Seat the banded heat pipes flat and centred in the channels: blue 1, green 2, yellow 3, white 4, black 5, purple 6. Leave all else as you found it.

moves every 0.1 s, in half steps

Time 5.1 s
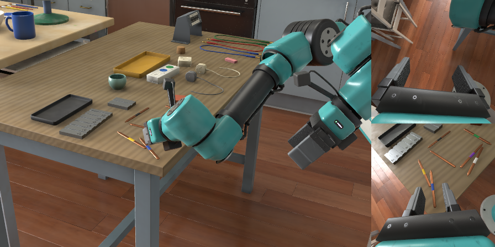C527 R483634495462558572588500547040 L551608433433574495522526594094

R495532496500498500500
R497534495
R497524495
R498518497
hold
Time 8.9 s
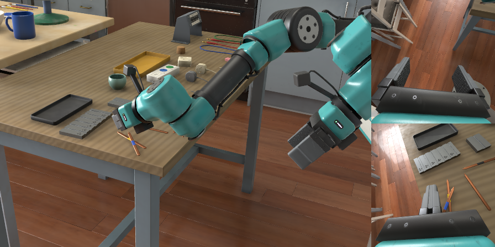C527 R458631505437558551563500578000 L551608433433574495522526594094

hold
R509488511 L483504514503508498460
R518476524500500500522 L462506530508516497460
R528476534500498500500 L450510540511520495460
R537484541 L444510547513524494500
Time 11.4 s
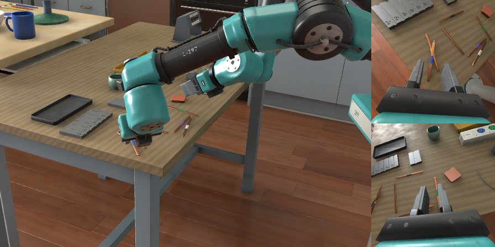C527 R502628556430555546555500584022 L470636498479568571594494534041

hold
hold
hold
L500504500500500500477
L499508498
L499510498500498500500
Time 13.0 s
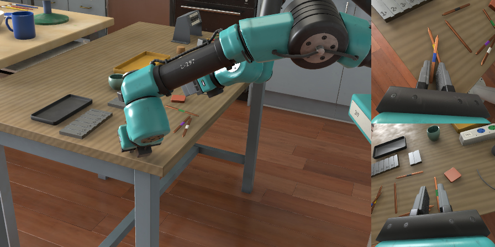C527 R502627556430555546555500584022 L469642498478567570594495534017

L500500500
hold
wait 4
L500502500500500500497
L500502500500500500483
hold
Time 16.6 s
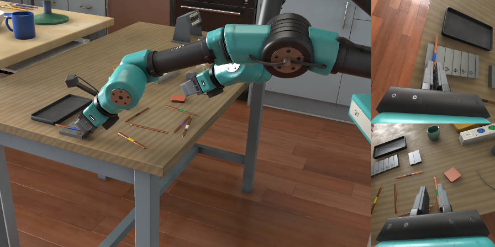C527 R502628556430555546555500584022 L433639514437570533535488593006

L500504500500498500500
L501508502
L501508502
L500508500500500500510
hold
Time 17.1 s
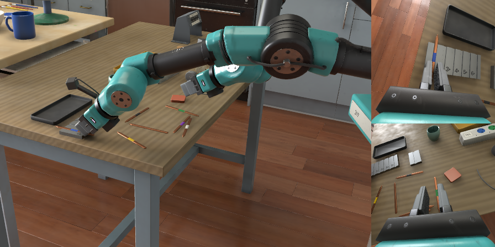C527 R502628556430555546555500584022 L433640514436570532534488593014

hold
hold
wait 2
R501510502 L501472497
R502524503 L504442492499500498540
R503538505 L510420479498500497540
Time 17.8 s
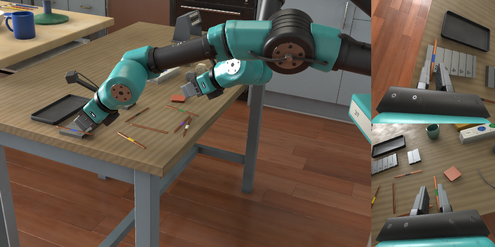C527 R502630556430555546555500584022 L434634513437570532534489593018

R502548503 L516414466496500493540
R501544502 L521410452493500493533
R500534500 L526416442492502491500
R500518500 L530424430491502489500
L534430425489500488500
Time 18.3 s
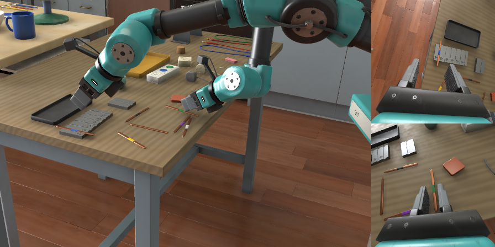C527 R503640557430555546555500584022 L440611499442577527534492594060

L536438421489500488500
L537442415488502486500
L537450415488502486500
L537454415488500486500
L530464430491500489500
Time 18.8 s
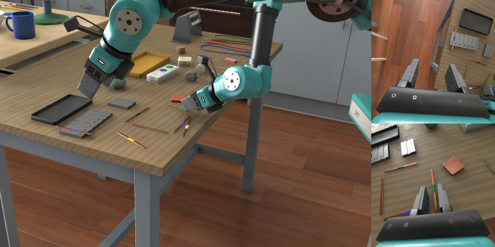C527 R503640557430555546555500584022 L451595476452586519534498594060

L522478450493502490500
L513490472
L504498492499500498500
hold
hold
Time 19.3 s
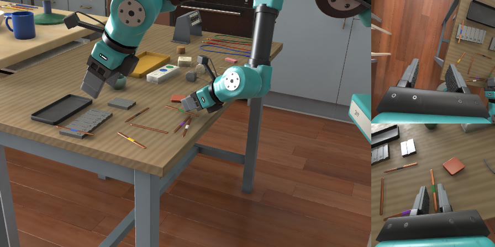C527 R503640557430555546555500584022 L454592469456588517535499594060

R500502500500500500494
R502504499
R504508499
R504510499
R501510502
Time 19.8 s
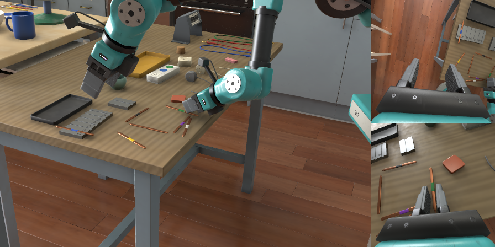C527 R503642556430555546555500584016 L454592469456588517535499594060

R500510500
R500512500
R500512500
R500500500
hold
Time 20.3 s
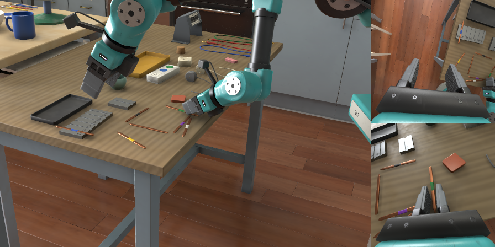C527 R503643556430555546555500584016 L454592469456588517535499594060

hold
hold
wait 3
R500502500500500500484
hold
hold
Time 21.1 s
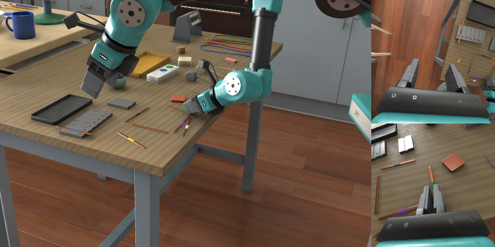C527 R503643556430555546555500584006 L454592469456588517535499594060

hold
hold
hold
R488482496
R472462487500498500500
R446456473500496500500
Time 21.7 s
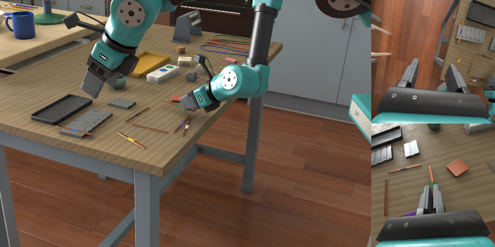C527 R500639555430555546554500584006 L454592469456588517534499594060

R424462462500492500500
R411468453500490500500
R409476453500492500500
R406486452500492500500
R403490452501490502500
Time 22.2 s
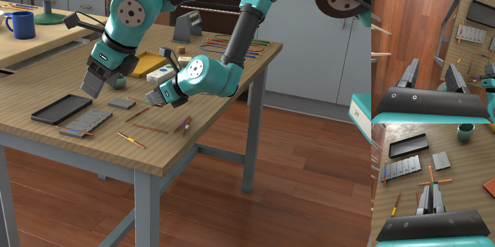C527 R477631543428556541548499588006 L454592469456588517534499594060

R405496451499490503500
R405500451498490501500
R410502454500490500500
R416506457501492502500
R426510461501492502500
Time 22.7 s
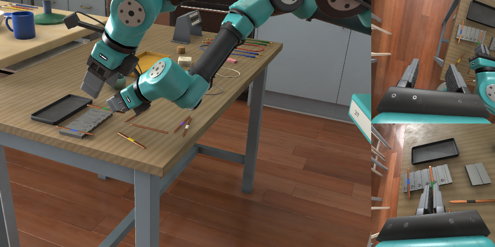C527 R449632529424555534540499592006 L454592469456588517534499594060

R432514463500492500500
R441516469500494500500
R449520474501496502500
R461524481501496502500
R474530486
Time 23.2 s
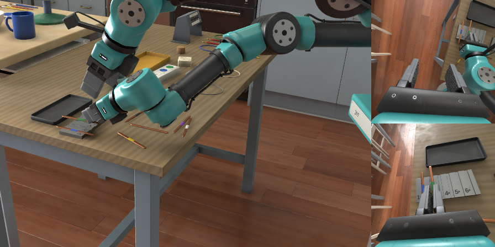C527 R436637522422556530536499593006 L454592469456588517534499594060

R487518494
R496508498
hold
hold
hold
hold
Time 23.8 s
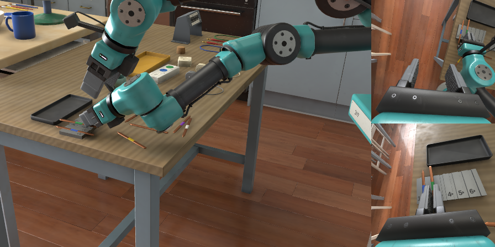C527 R434639521422555530536499593006 L454592469456588517534499594060

R502504499
R502508496500504500500
R502510496
R502510499
R498508501
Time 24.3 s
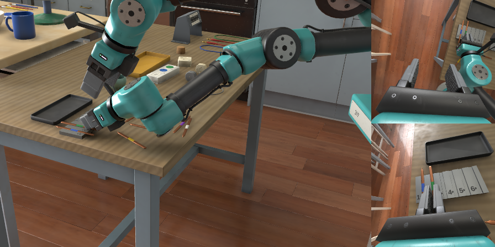C527 R435640521423555531537499593006 L454592469456588517535499594060

R500510500
R500500500
hold
hold
hold
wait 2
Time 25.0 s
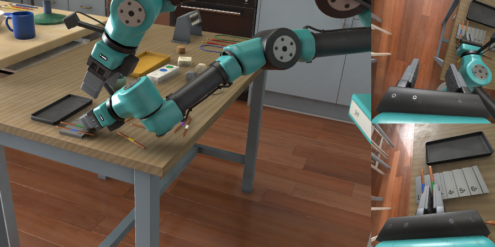C527 R435640521423555531537499593006 L454592469456588517534499594060

R500500500500500500510
hold
hold
hold
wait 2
R509480496499502498500
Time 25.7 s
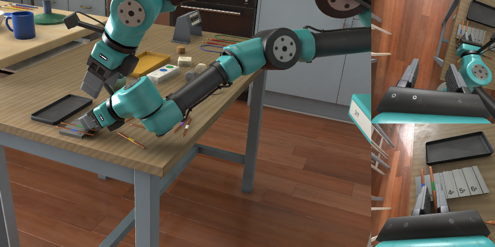C527 R435640521423555531537499593016 L454592469456588517535499594060

R525460491498508497506
R552452477494516494500
R578464465493524490500
R593478462492530488500
R599498461492532488500
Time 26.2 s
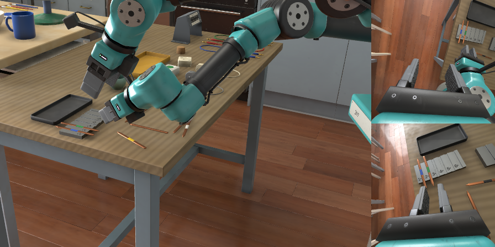C527 R454631513435563542555501583022 L454592469456588517535499594060

R599514461492530488500
R590532462494528487500
R566542473495522489500
R538544484497512492500
R516528494498506497500
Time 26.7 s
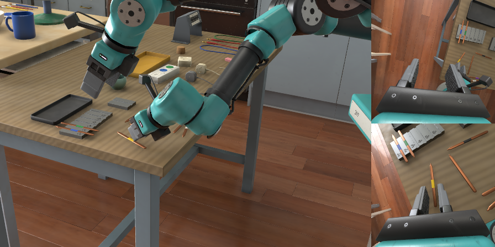C527 R471640506449570550570500572022 L454592469456588517535499594060

hold
hold
hold
hold
R499510498
R499518496500502500500
